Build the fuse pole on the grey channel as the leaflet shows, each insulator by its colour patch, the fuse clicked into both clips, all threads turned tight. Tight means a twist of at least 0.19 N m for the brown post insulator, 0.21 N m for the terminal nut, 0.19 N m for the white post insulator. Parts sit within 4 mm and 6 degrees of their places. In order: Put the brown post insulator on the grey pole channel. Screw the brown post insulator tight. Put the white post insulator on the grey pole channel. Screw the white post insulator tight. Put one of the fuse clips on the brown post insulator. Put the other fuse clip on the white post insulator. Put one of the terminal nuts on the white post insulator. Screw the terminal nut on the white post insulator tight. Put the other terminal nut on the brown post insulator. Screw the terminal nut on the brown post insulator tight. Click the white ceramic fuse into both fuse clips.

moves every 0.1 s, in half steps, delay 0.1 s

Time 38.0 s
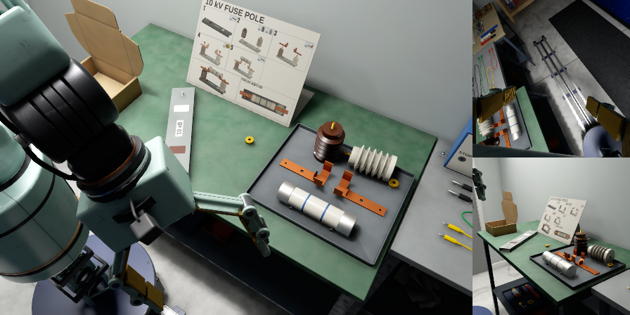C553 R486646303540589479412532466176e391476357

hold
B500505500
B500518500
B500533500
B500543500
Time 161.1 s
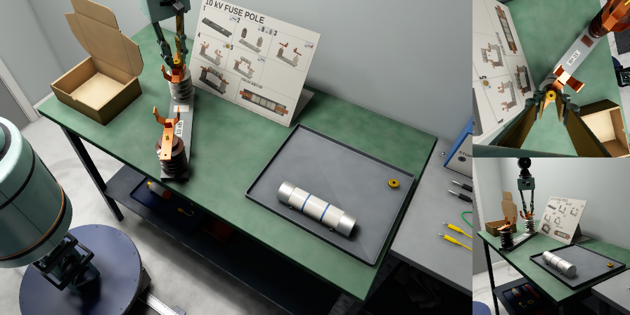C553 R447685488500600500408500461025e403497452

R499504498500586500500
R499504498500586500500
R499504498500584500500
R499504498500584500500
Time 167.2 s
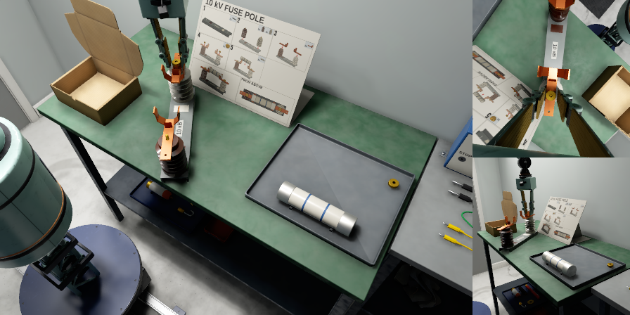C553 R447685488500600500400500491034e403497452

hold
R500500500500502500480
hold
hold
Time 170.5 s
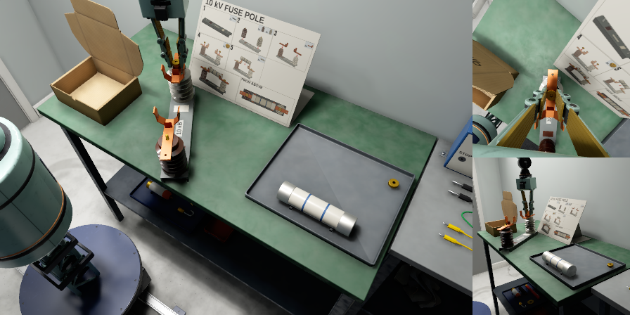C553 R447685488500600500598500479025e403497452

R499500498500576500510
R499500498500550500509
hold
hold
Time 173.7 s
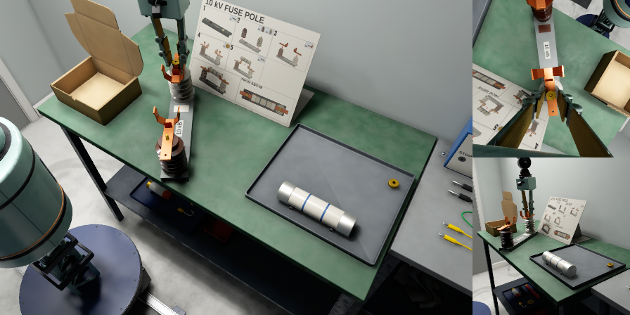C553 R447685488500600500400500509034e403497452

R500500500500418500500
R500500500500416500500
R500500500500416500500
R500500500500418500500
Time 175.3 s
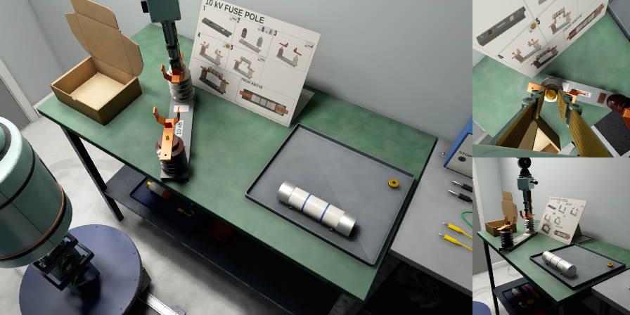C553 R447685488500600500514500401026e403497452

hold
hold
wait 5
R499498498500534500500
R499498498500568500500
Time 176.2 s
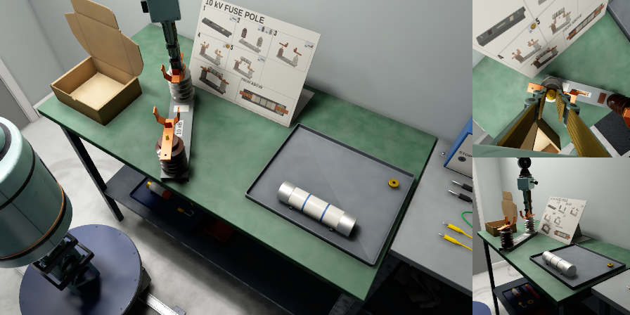C553 R447685488500600500512500401026e403497452

R499498498500584500500
R499498498500584500500
R499498498500582500500
R499498498500582500500
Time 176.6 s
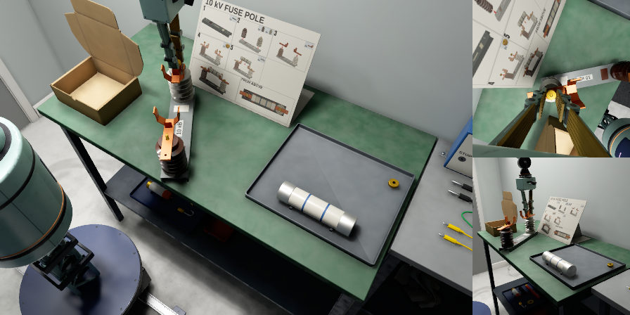C553 R447685488500600500454500411026e403497452

R499498498500584500500
R499498498500584500500
R499498498500584500500
R499498498500584500500
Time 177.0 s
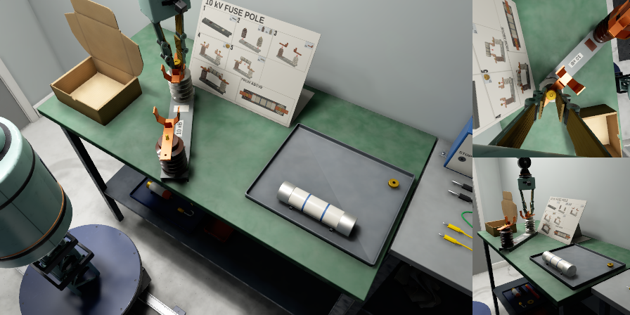C553 R447685488500600500412500452026e403497452

R499498498500584500500
R499498498500584500500
R497498499500584500500
R498498501500584500500
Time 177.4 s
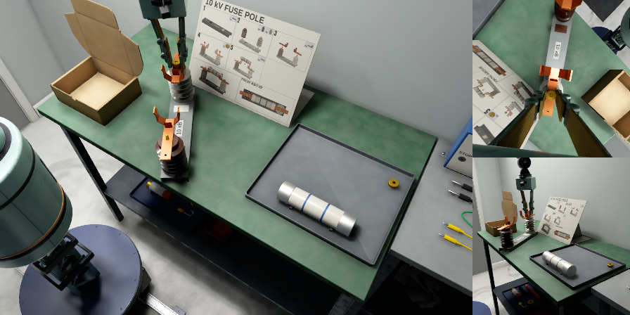C553 R447685488500600500401500511025e403497452

R498498501500582500500
R500498500500582500500
R500498500500584500500
R500498500500582500500
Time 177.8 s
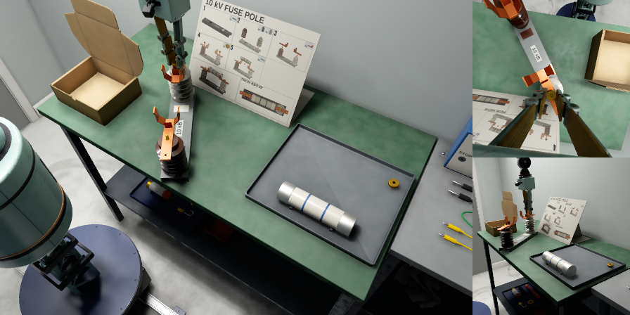C553 R447685488500600500425500566025e403497452

R498498501500582500500
R500498500500584500500
R499498498500584500500
R499498498500582500500
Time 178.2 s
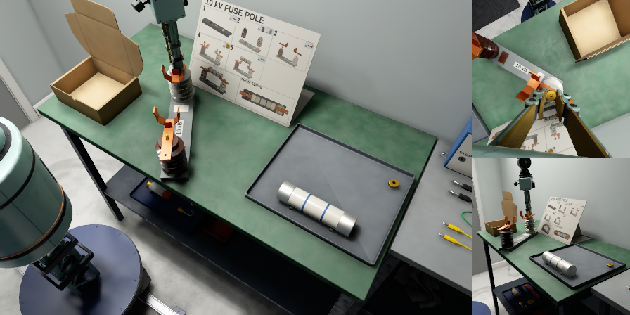C553 R447685488500600500476500597025e403497452

R499498498500582500500
R499498498500582500500
R499498498500584500500
R499498498500582500500
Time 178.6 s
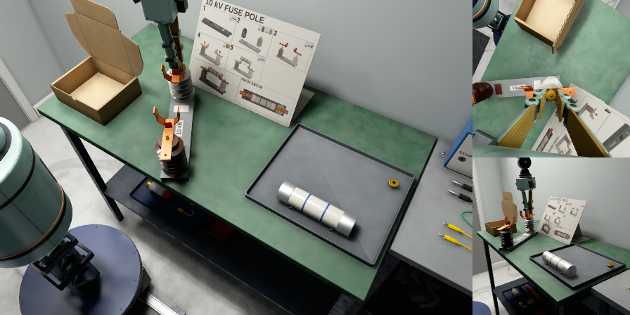C553 R447685488500600500535500594025e403497452

R499498498500582500500
R499498498500582500500
R499498498500582500500
R499498498500584500500
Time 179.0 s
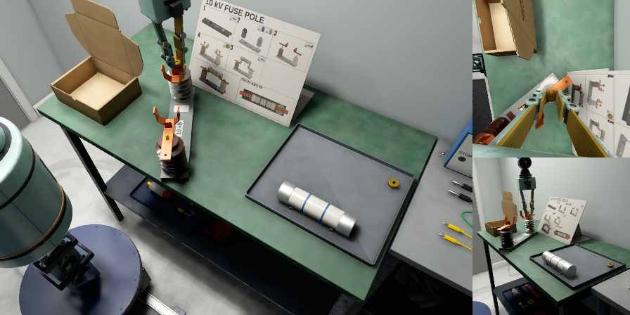C553 R447685488500600500582500558025e403497452

R499498498500584500500
R499498498500584500500
R499498498500582500500
R499498498499582498500
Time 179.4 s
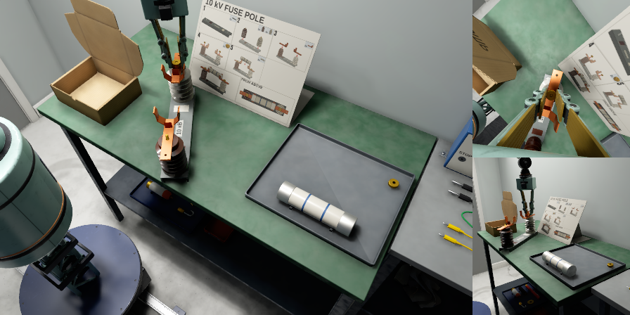C553 R447685488500600500600500500025e403497452

R497498499499582498500
R497498499500584500510
R499498498500562500509
R499498498500530500500
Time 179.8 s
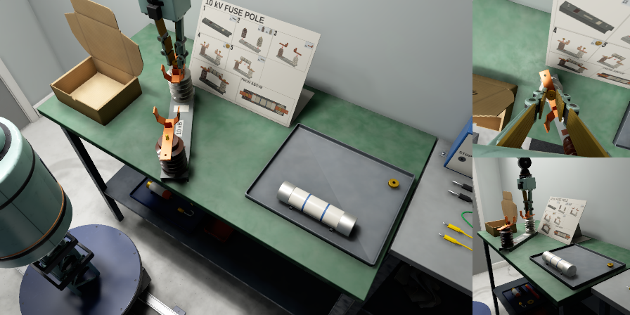C553 R447685488500600500583500444032e403497452

hold
hold
hold
R500500500500466500500
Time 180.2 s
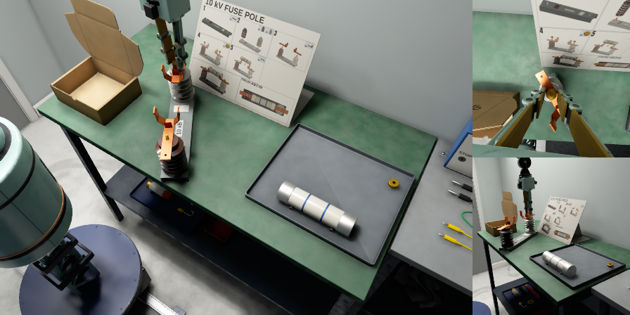C553 R446685488500600500579500439034e403497452

R500500500500432500500
R500500500500416500500
R500500500500416500500
R500500500500418500500
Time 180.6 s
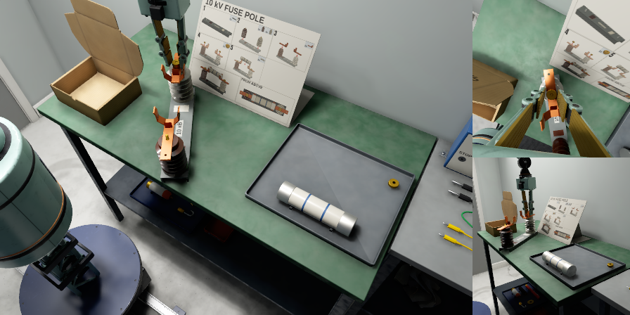C553 R447685488500600500599500488034e403497452

R500500500500418500500
R500500500500416500500
R500502500500418500500
R500502500500418500500
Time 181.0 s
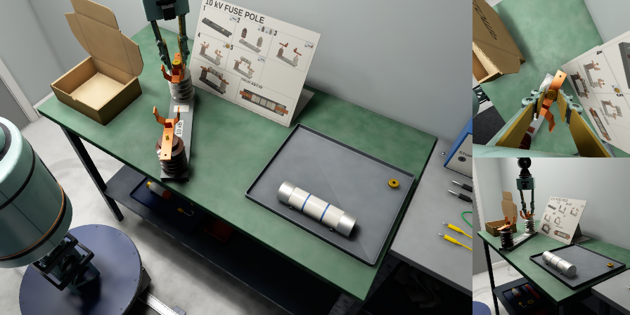C553 R447685488500600500588500547034e403497452

R500500500500418500500
R500500500500416500500
R500500500500416500500
R500500500500418500500
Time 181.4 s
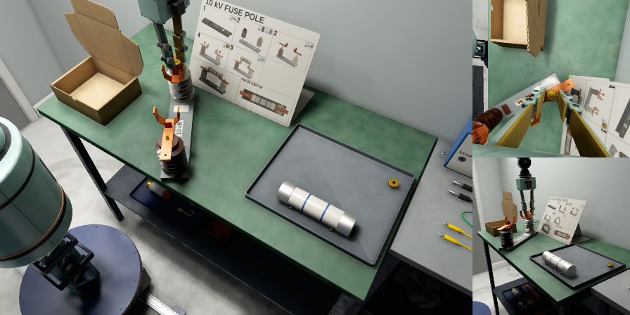C553 R447685488500600500546500589034e403497452

R500500500500418500500
R500500500500418500500
R500500500500418500500
R500500500500418500500
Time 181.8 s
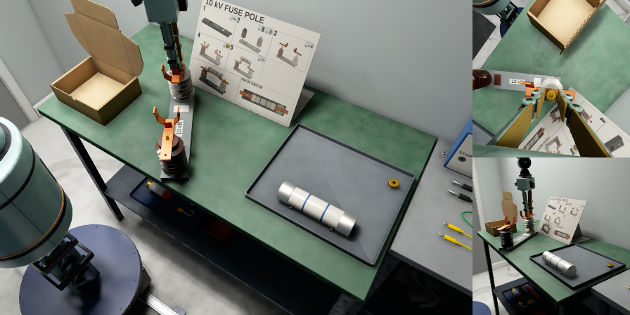C553 R447685488500600500488500599034e403497452

R500500500500416500500
R500500500500416500500
R500500500500418500500
R500500500500418500500
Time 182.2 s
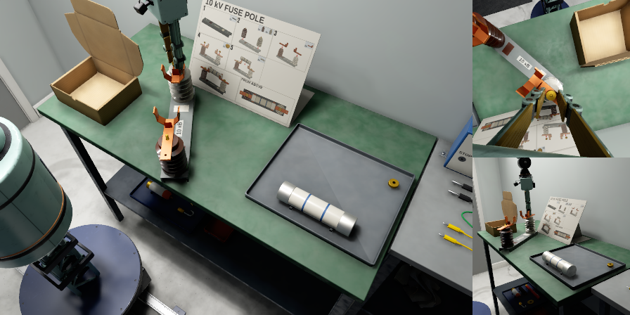C553 R446685488500600500433500575034e403497452

R500500500499418498500
R499500498499418498500
R500500500500418500500
R501502502498416501500
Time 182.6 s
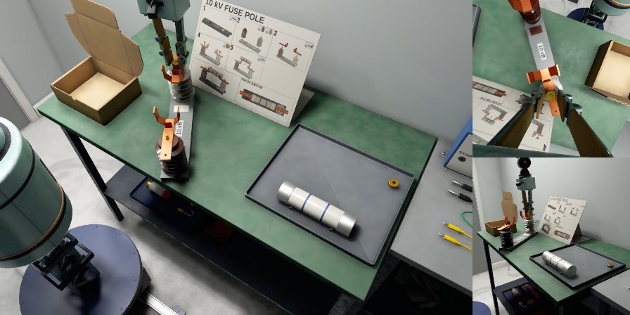C553 R446685488500600500403500524034e403497452

R500500500498418501500
R498500501500418500500
R500500500500418500500
R500500500500416500500
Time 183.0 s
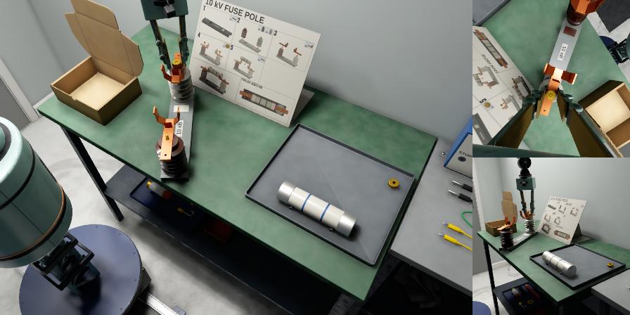C553 R446685488500600500406500465034e403497452

R500500500500416500500
R499500498500418500500
R500500500500418500500
R500500500500418500500
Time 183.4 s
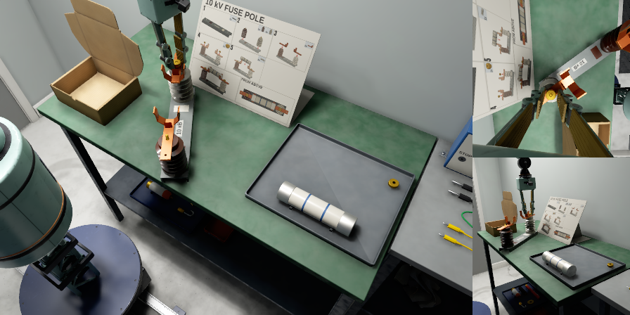C553 R446685488500600500443500418034e403497452

R500500500500416500500
R500500500500416500500
R500500500500418500500
R500500500500440500500
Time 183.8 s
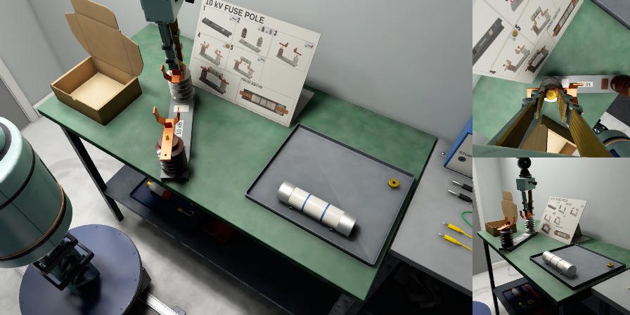C553 R446685488500600500501500400034e403497452

R500500500500472500500
hold
R500500500500500500480
hold
hold
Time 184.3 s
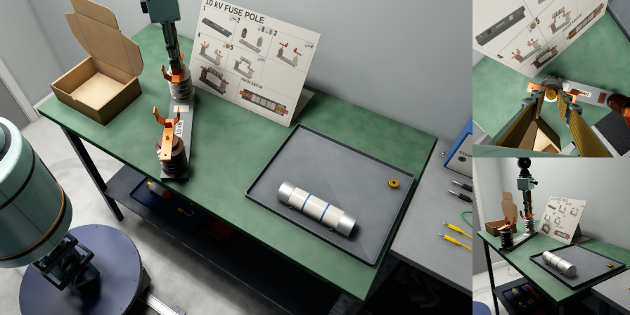C553 R446685488500600500513500401034e403497452

hold
hold
hold
hold
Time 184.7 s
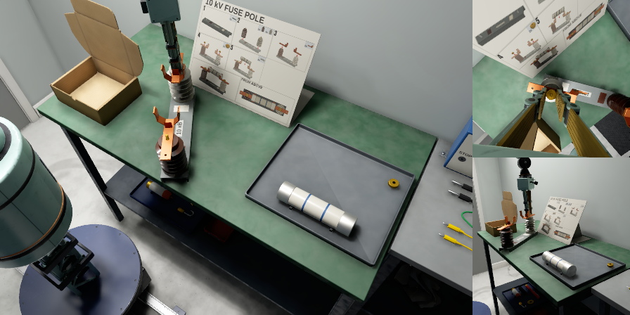C553 R446685488500600500513500401026e403497452

hold
R500500500500534500500
R500500500500568500500
R500500500500582500500
R500500500500582500500
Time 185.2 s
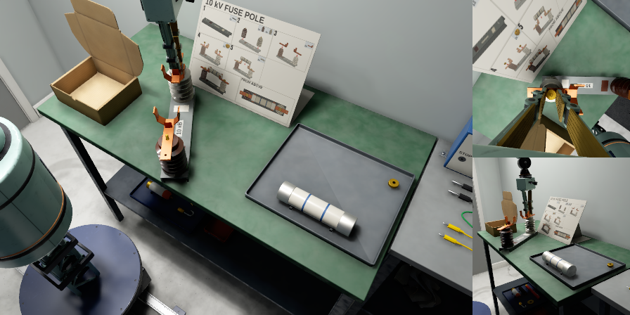C553 R446685488500600500475500403026e403497452

R499500498500582500500
R499500498500584500500
R499500498500582500500
R499500498500582500500
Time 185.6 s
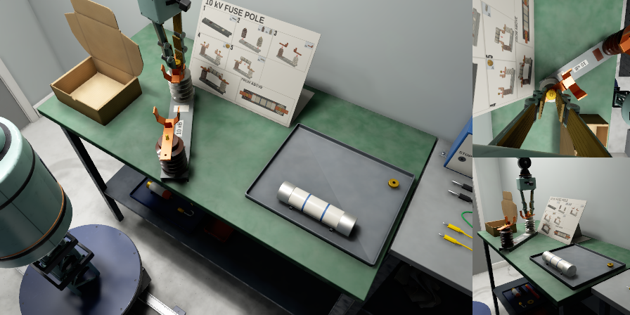C553 R446685489500600500425500434026e403497452

R499500498500582500500
R499500498500584500500
R499500498500584500500
R498500496500584500500
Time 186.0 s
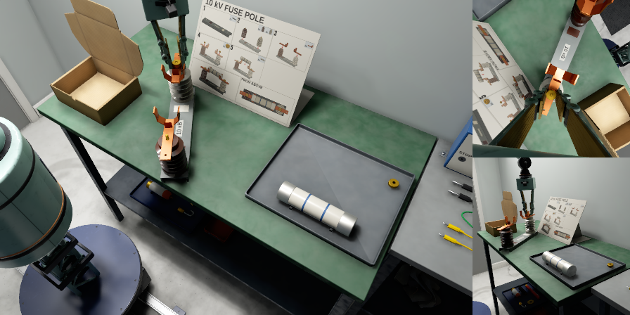C553 R447685489500600500401500489026e403497452

R498500496500582500500
R498500496500582500500
R499500498500584500500
R497500499500584500500
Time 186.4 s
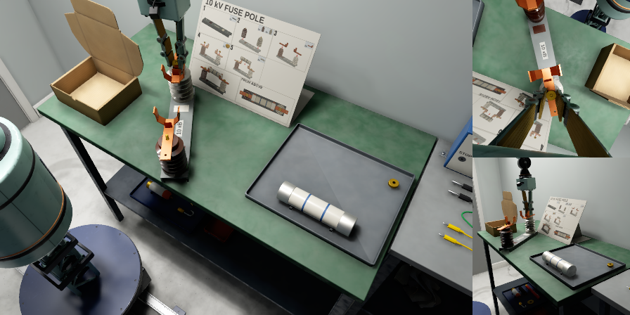C553 R447685488500600500412500547025e403497452

R497500499500582500500
R497500499500582500500
R499500498500582500500
R499500498501584502500
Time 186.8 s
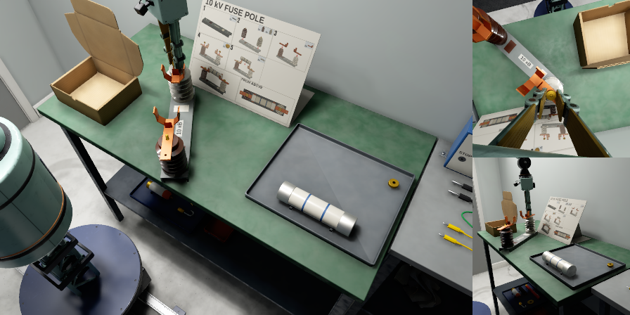C553 R447685488501600500454500589025e403497452

R499500498501584502500
R499500498500582500500
R497500499500582500500
R497500499500584500500
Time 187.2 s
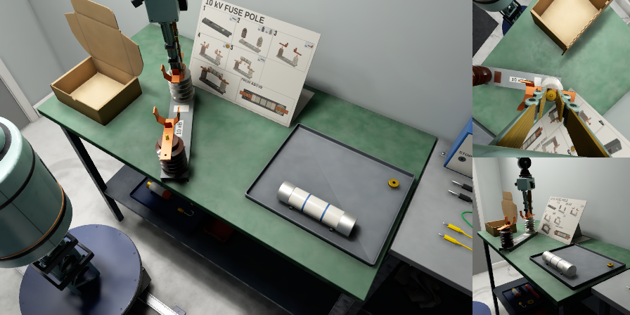C553 R447685488500600500513500599025e403497452

R499500498500584500500
R499500498500582500500
R499500498500582500500
R499500498500582500500
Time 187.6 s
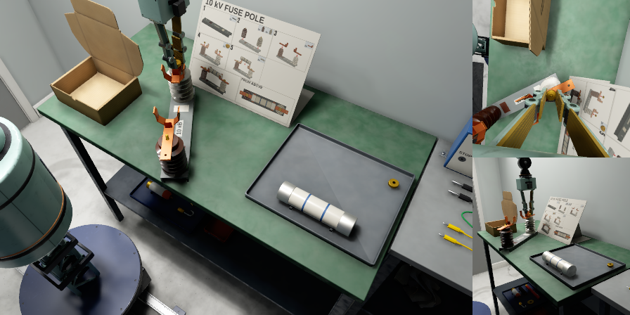C553 R447685488500600499567500574025e403497453

R499500498502582499500
R499500498502584499500
R499500498500582500500
R499500498500584500500
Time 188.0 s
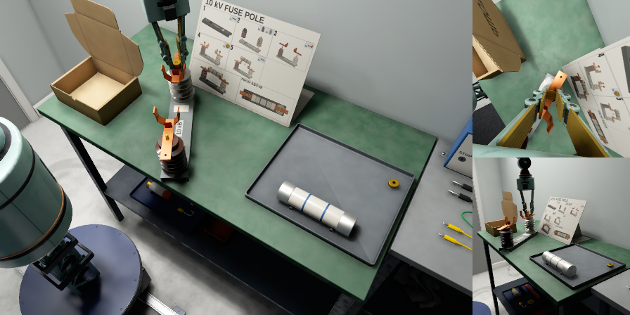C553 R447685488500600500597500523025e403497452

R497500499500584500500
R497500499500584500500
R497500499500582500500
R499500498500582500510
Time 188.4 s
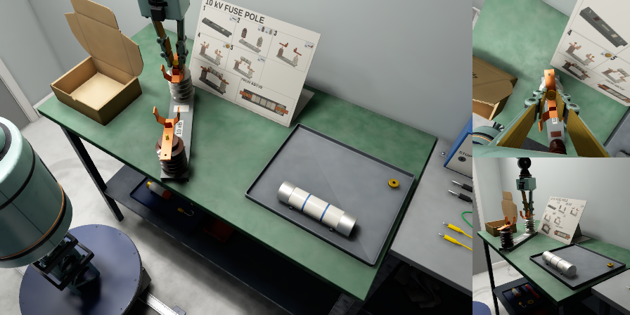C553 R447685488500600500593500463025e403497452

R499500498500562500509
R500500500500530500500
R500500500
hold
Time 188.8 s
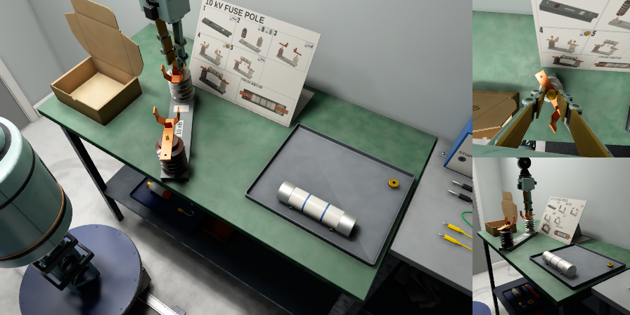C553 R446686488500600500579500439034e403497452

hold
R500500500500494500500
R500500500500466500500
R500500500500436500500
R500500500500420500500
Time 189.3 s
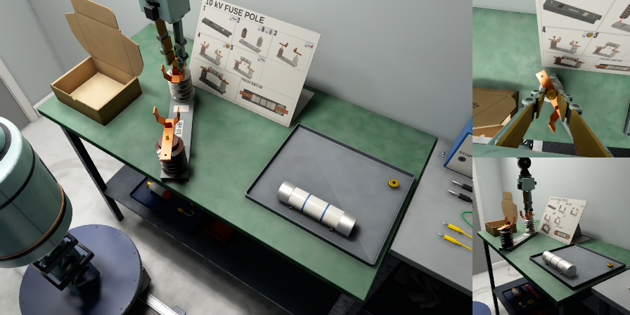C553 R446686488500600500588500452034e403497452

R500500500500416500500
R500500500498416501500
R500500500498418501500
R500500500500416500500
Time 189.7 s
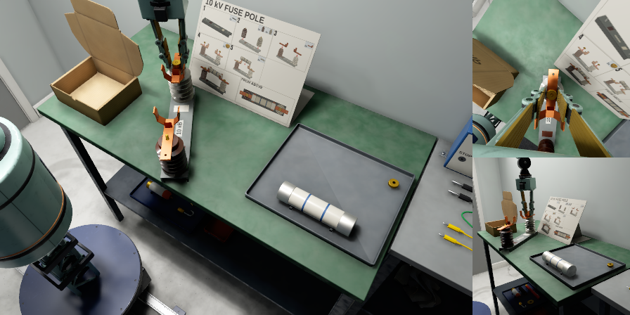C553 R446685488500600500599500511034e403497452

R500500500500416500500
R500500500500418500500
R501500502500418500500
R500500500500418500500
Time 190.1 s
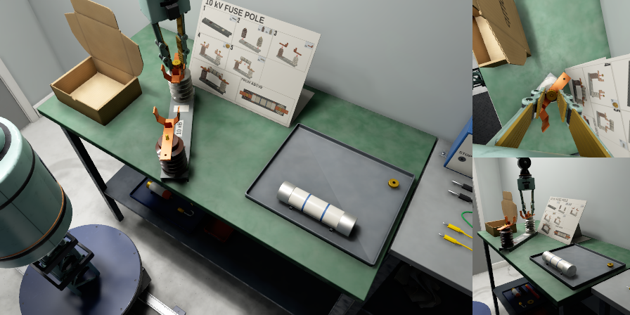C553 R447686488500600500576500565034e403497452

R500500500500416500500
R500500500500418500500
R500498500500418500500
R500498500500418500500
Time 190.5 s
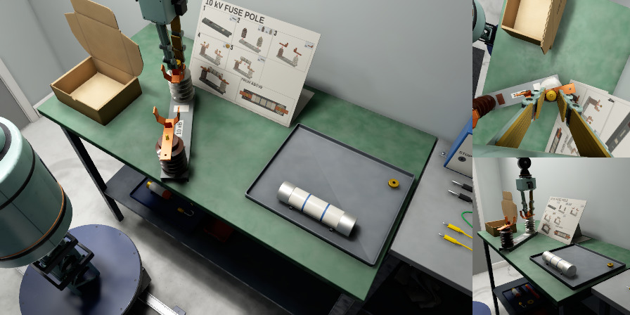C553 R447685488500600500525500597034e403497452

R500500500500416500500
R500500500498416501500
R500500500498418501500
R500500500500418500500
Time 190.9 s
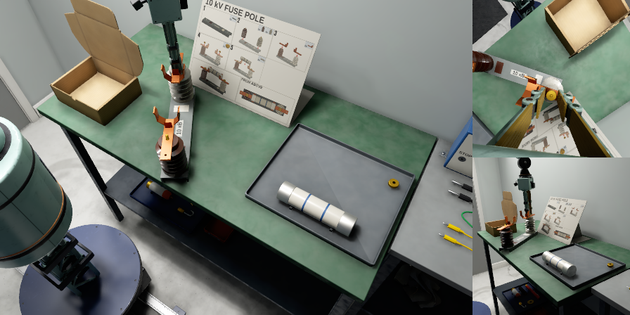C553 R447685488500600500465500594034e403497452

R499500498500418500500
R500500500500418500500
R501500502500418500500
R500500500500418500500
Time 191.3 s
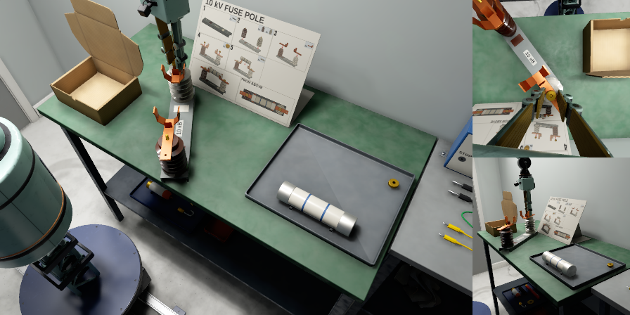C553 R447685488500600500418500558034e403497452

R499500498500418500500
R500500500500418500500
R500500500500418500500
R500500500500418500500
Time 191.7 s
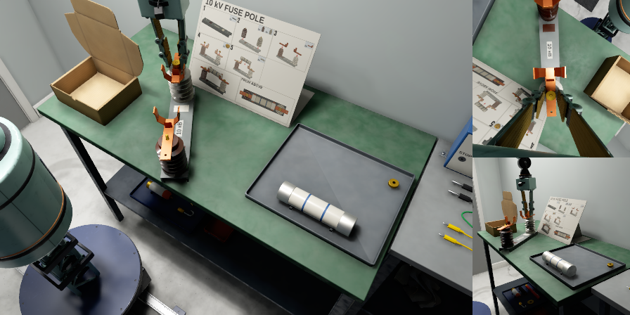C553 R447685488500600500400500502034e403497452

R500500500500416500500
R500500500500416500500
R500500500500416500500
R500500500500418500500
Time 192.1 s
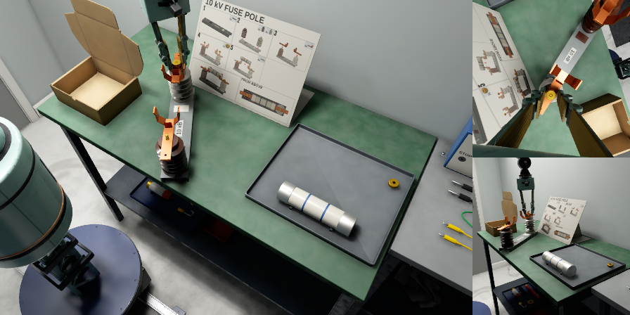C553 R446685488500600500417500444034e403497452

R500500500500418500500
R500500500500418500500
R500500500500418500500
R500500500500418500500
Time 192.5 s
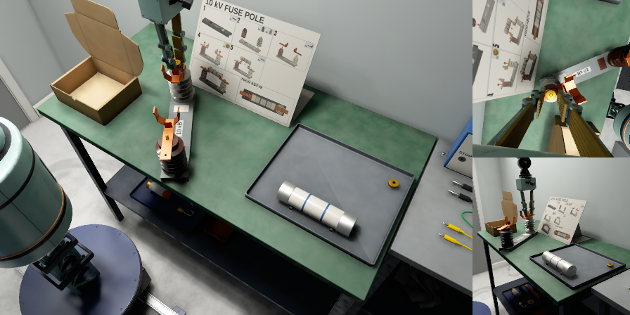C553 R446685488500600500463500407034e403497452

R500498500500418500500
R500500500500438500500
R500500500500470500500
hold
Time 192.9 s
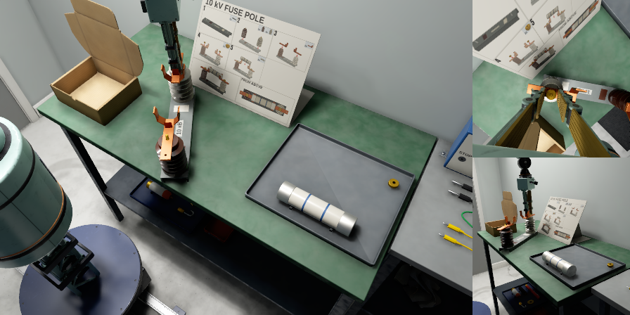C553 R446685488500600500513500401034e403497452

R500500500500500500480
hold
R500500500
hold
